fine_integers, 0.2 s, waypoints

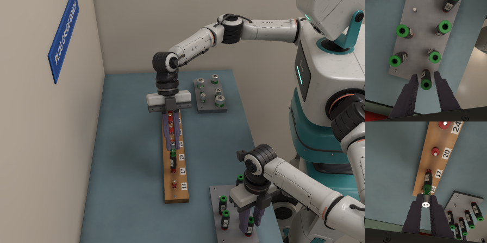R 519 128 141, -10 41 -91, -97 -25 0, 16. L 285 343 60, -1 -1 -100, -83 -55 1, 34. Base. Camera 416 1013 991, 6 -76 -65, -100 -8 0
51942,12755,14126,-22435,17286,4927,1588,28453,34288,5978,27584,-14830,-32,3440,0,0,0

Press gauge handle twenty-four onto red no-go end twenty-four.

51943,12754,13326,-22439,17281,4928,724,28444,34288,5378,27618,-14846,71,940,-1,0,0
